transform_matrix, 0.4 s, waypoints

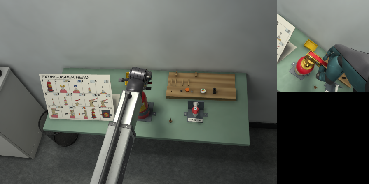R 740 74 301, -13 4 -99, 97 20 -12, 7, tips 17 29 104, 18 66 106, 7 35 82, -8 29 75, -18 31 67. Base. Camera -26 -353 1557, 48 28 -83, 29 -94 -15
matrix: -0.193 0.973 -0.128 0.740 0.979 0.199 0.038 0.074 0.062 -0.118 -0.991 0.301; gripper: 0.007; thumb: 0.017 0.029 0.104; index: 0.018 0.066 0.106; middle: 0.007 0.035 0.082; ring: -0.008 0.029 0.075; little: -0.018 0.031 0.067
base: 0.000 0.000 0.000

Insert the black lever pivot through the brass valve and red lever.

matrix: -0.193 0.973 -0.128 0.781 0.979 0.199 0.038 0.056 0.062 -0.118 -0.991 0.345; index: 0.018 0.067 0.105; middle: 0.006 0.036 0.086; ring: -0.009 0.030 0.077; little: -0.018 0.032 0.070
